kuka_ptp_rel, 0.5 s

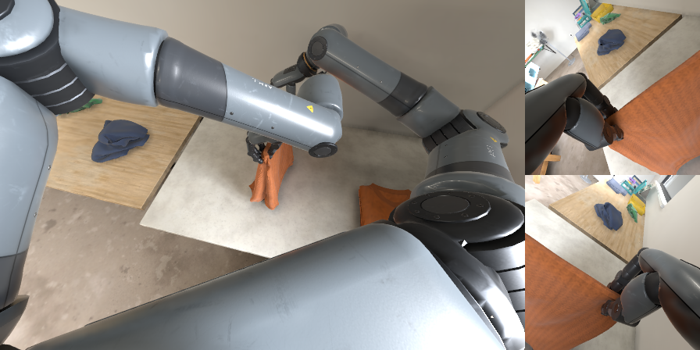R joints 39 68 -28 105 92 -67 -20, 596 -242 307, 0 2 -100, 57 82 1, 3, tips 16 31 124, 24 49 125, 6 51 125, -13 49 122. L joints 115 13 -92 103 98 -100 163, 416 -125 308, 0 0 -100, -58 -82 0, 3, tips 15 -31 124, 24 -50 125, 6 -52 125, -13 -49 122. Torso joints 756. Base. Head -18 58. Camera 116 -22 696, 50 -16 -85, -31 -95 0

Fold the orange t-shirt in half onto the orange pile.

R: PTP_REL {A1 -0.24, A2 -0.34, A3 0.08, A4 -0.26, A5 -0.27, A6 -0.01, A7 -0.24}
R: GRIP(0.1)
L: PTP_REL {A1 -0.18, A2 -0.28, A3 -0.30, A4 -0.28, A5 -0.20, A6 0.24, A7 -0.03}
L: GRIP(0.0)
SET_torso({t1 27.4})
